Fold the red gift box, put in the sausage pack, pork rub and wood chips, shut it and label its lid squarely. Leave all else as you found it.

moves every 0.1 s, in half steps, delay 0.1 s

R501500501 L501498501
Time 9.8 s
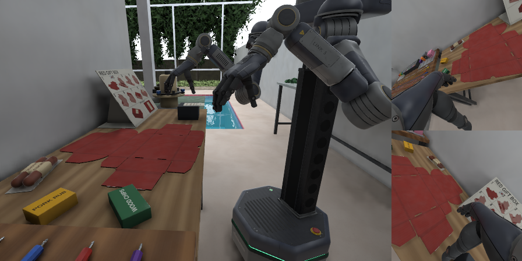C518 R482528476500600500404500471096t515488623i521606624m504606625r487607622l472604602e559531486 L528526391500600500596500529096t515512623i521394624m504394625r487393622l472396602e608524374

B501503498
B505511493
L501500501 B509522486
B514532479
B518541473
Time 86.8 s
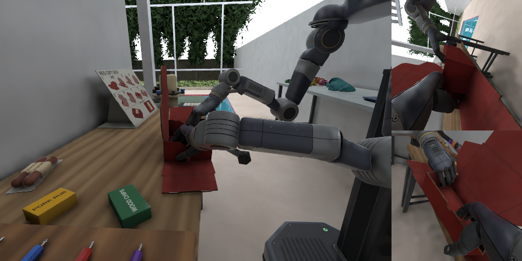C518 R507560430492600494416490446079t515500625i521593625m504595626r487593622l473595607e596548467 L488564387440575527490526404000t511458623i522446625m504445626r487443622l473439610e586541332

R514404512499498501500m500499500
R509406524497494503500
R500428555494488505500
R492458587490480510500
R489476604487476512500
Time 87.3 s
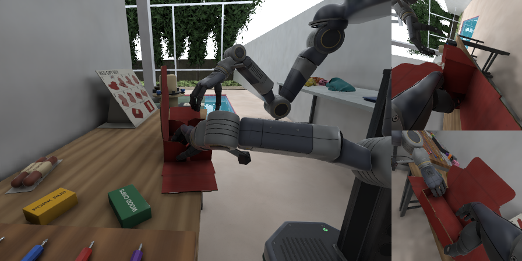C518 R510536436488599492419485443078t515500625i521593625m504594625r488593622l473595607e588544470 L488564387440575527490526404000t511458623i522446625m504445626r487443622l473439610e586541332

R487482609487476515500
R481492608487476515500
R476506605485476514500
R470520602484476512500
R465532599483476514500
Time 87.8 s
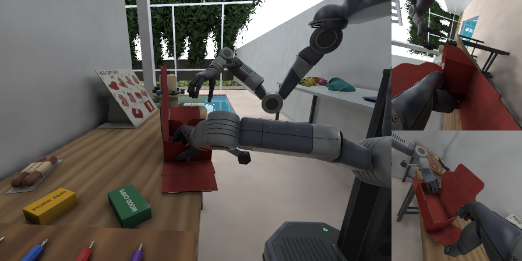C518 R506532465478594475438467429078t515500625i521593625m504593625r488594622l473595607e586541481 L488564387440575527490526404000t511458623i522446625m504445626r487443622l473439610e586541332

R468532585486478511500
R475528567490482510500
R485518539494490505500
hold
hold
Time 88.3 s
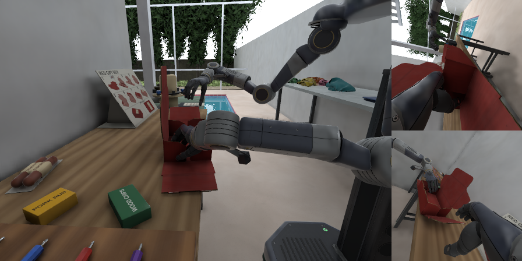C518 R498539485475588459455452425078t515500625i521593625m504593625r488594622l473595607e580532491 L488564387440575527490526404000t511458623i522446625m504445626r487443622l473439610e586541332

hold
hold
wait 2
R497502497
hold
hold
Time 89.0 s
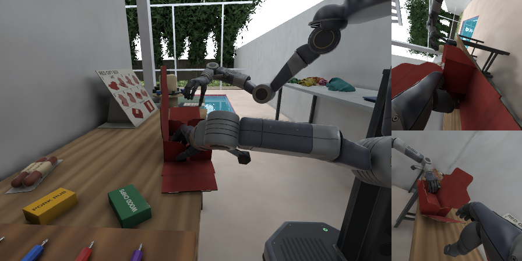C518 R498539485475588459454453425078t515500625i521593625m504593625r488594622l473595607e580532491 L488564387440575527490526404000t511458623i522446625m504445626r487443622l473439610e586541332

hold
R496516496499498501500t500505500i500493500m500493500r500494500l500487502 L499514499
R492534494496498504500t500511500i500488500m500488500r500489500l500482502 L499508499
R492538494494498503500t500511500i500488500m500488500r500489500l500485501
R496532496494498503500t500510500i500488500m500488500r500489500l500495500 L500508500
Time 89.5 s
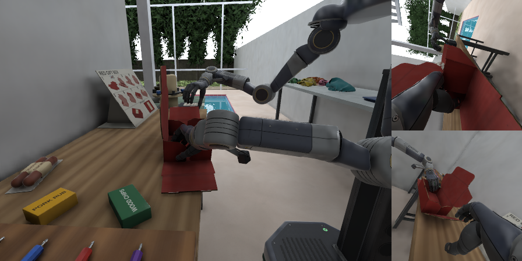C518 R497544484474587457456450425062t515507625i521584625m504584625r488585622l473580609e580533490 L488564387441576527490526404000t511458623i522446625m504445626r487443622l473440610e586541331

R499520496497498503500t500509500i500495500m500495500r500495500l500498500
Rt500508500i500495500m500495500r500495500
Rt500503499i500497499r500496500
Rt501516497i500488498m500493499
Rt500505499i500497500m500498499
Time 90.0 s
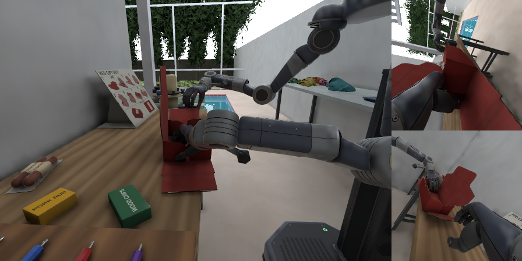C518 R496547484474586455457448426040t515519624i521574625m504575625r488576622l473576609e580533490 L488564387441576527490526404000t511458623i522446625m504445626r487443622l473440610e586541331

Rt501515497i500493499m500496499
R503498500t499493501i500505501m500502500
R504498499m500502501
hold
R501498499
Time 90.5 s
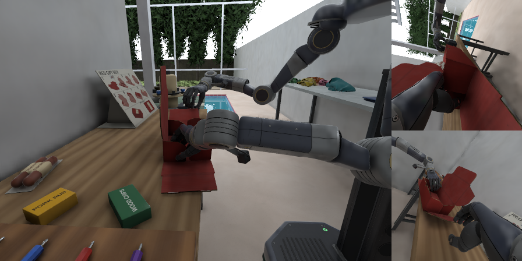C518 R497547484474586455457448426036t515522624i521573625m504573625r488575622l473576609e581533489 L488564387441576527490526404000t511458623i522446625m504445626r487443622l473440610e586541331

hold
hold
R498508516503504497500
R495520527506508497500
R496528496503502500500
R500530453500494506500
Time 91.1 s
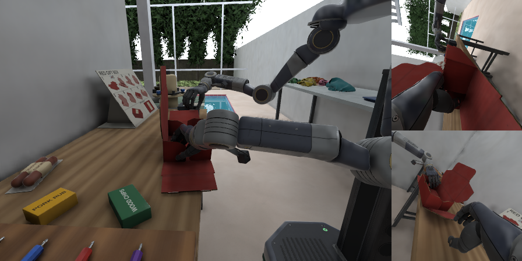C518 R496550487474587458454451426039t515520624i521573625m504574625r488575622l473576609e581533490 L488564387441576527490526404000t511458623i522446625m504445626r487443622l473440610e586541331

R499520429498486510500
R499510421495478513500m500506502
R496504426497472514500m500512504
R491494450498470518500m500502500
R490490460498470518500
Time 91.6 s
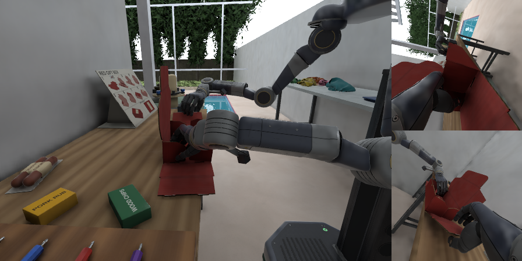C518 R494553469472583451474445421039t515520624i521573625m504575625r488575622l473576609e580535485 L488564386440576527491526404000t512458623i522444626m504445626r487445622l473441609e586541331

R488490461498470516500
R487486460498468516500
R486484461498468516500
R485478470497474517500
R485474476494478517500
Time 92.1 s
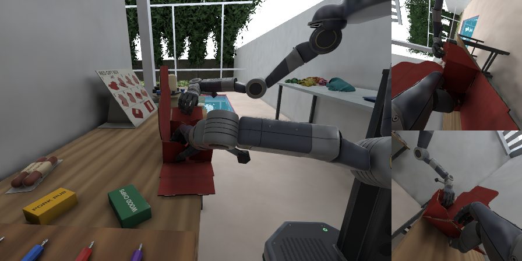C518 R491550459475577442507441419039t515520624i521573625m504574625r488575622l473576609e569525485 L488564386441576526491526404000t512458624i522444626m504446626r487445622l473441609e586541331

R486474480492482515500
R488476484494486514500
R495486491497492508500
R500494497
hold
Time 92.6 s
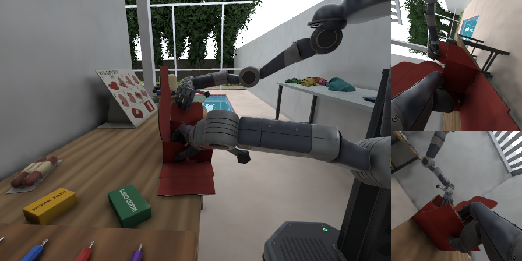C518 R487544455475572435524439424039t515519624i521573625m504574625r488575622l473576609e561512485 L488564386441576526491526404000t512458624i522444626m504446626r487445622l473441609e586541331

Lt503485494i499512495r500503499l500501499
hold
L503514503
R503498497503500500500 L503518503
R502498490508504500500 Li498511496m500506498r501503499l501500500
R503496483516508499500
R505494476520512501500
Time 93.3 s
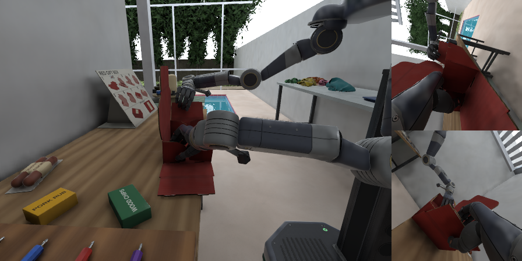C518 R487544454474575439522443421039t515519624i521573625m504574625r488575622l473576609e562515484 L488564386440576527491526404000t511458623i521444626m504446626r487445622l473441609e586541332

R506494475523512501500
R505496476521512499500 Ll500499500
R502496476520512501500e517522495
R501496475520510501500t500501501
R501498475520508501500
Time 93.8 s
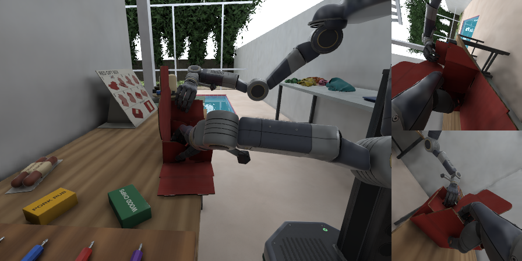C518 R488543448468585459512460409040t515519624i521573625m504574625r488575622l473576609e569526480 L488564386441576527491526404000t511458623i521444626m504446626r488445622l473440609e586541332

R501500475518506499500
R501500475518506499500t500502500
R501498475518506499500
R501498480516506499500t501503499
R500498500500500500500
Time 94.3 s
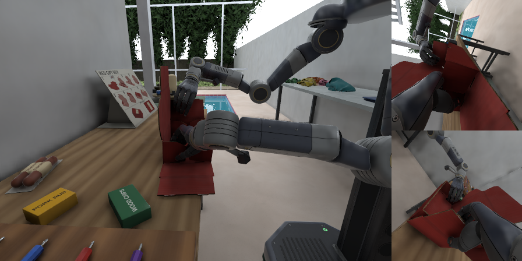C518 R488543442466591477506477403040t515519625i521573625m504574625r488575622l473576609e570528478 L488564386441576527491527404000t511458623i521444626m504446626r488445622l473440609e586541332

R499498520484494498500
R499498534475492496500
R499496540470492495500t500501500
R496484554472494488500t500499500
R497468569476500481500
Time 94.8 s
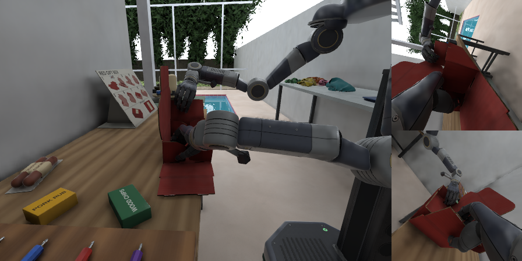C518 R488542448471587459510460409038t515521624i521573625m504574625r488575622l473576609e569526480 L488564386441576527491527404000t511458623i521444626m504445626r488445622l473440609e586541332

R509448574482506478500
R526438574488510478500
R532448580491512479500 Lt503486495i500512495m500507496l499500500
R529470586491514479500
R520494580491512481500
